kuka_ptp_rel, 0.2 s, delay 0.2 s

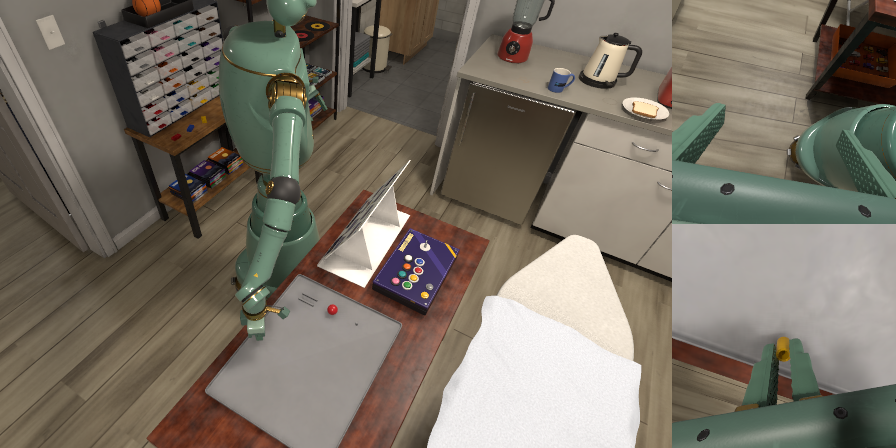R joints -8 74 -110 43 39 48 42, -92 -711 752, -1 0 -100, -3 -100 0, 13. L joints -67 47 25 128 88 -35 -43, 209 352 867, 49 -42 -77, -65 -76 0, 110. Torso joints 391. Base. Camera 7 -1426 1930, 12 70 -71, 99 -14 3

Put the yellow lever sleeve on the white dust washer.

R: PTP_REL {A1 -0.14, A2 3.96, A3 0.67, A4 5.20, A5 0.50, A6 -0.64, A7 -2.02}
R: GRIP(0.0)
